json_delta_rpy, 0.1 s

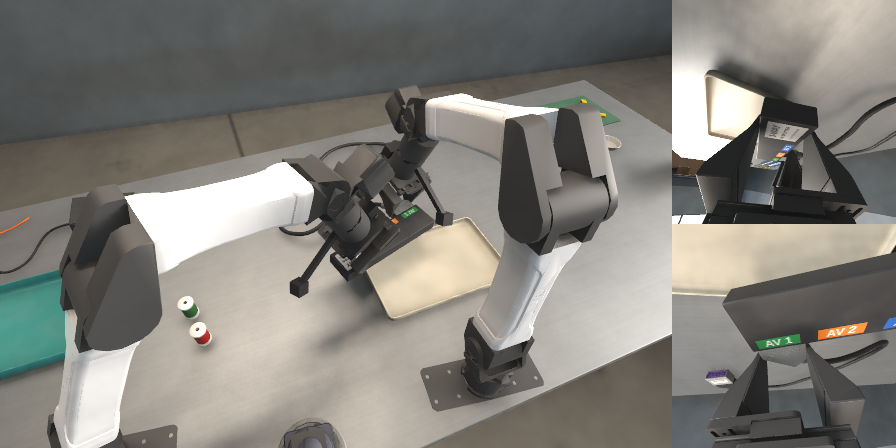R 402 -256 76, 28 15 -95, -42 91 2, 49. L 289 -125 80, 23 -40 -89, 89 46 3, 56. Camera -84 -16 641, 63 -13 -76, -21 -98 0

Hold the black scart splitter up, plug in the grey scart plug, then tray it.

{"right": {"position": {"x": -0.2, "y": 0.0, "z": 0.3}, "rotation": {"roll": 0.0, "pitch": 0.0, "yaw": 0.2}, "grip": 0.52}, "left": {"grip": 0.61}}
